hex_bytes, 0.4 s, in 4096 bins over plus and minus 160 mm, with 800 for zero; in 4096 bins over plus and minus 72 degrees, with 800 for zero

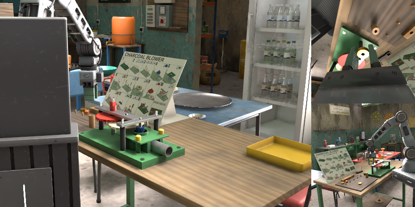R -241 327 1422, 1 100 0, 11 0 99, 29. Base. Camera 474, 0 24 97, 100 -1 0

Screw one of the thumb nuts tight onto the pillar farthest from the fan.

6F07817137F6804475C0E800800800
